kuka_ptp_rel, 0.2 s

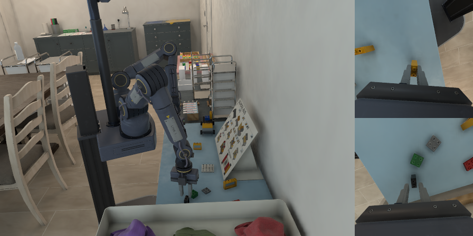R joints 79 36 14 118 -64 17 -63, 189 -494 65, 0 0 -100, 82 -57 0, 25. L joints -4 68 18 119 -92 36 -28, 325 44 50, 0 0 -100, -73 68 0, 15. Torso joints 588. Base. Camera -108 -1428 883, 26 87 -42, 94 -32 -7

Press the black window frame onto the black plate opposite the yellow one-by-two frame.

R: PTP_REL {A1 0.22, A2 -0.23, A3 0.32, A4 0.08, A5 0.29, A6 0.22, A7 -0.30}
L: PTP_REL {A1 2.98, A2 -3.94, A3 2.77, A4 -3.05, A5 9.26, A6 2.63, A7 -9.99}
L: GRIP(7.6)
SET_torso({t1 -1.5})
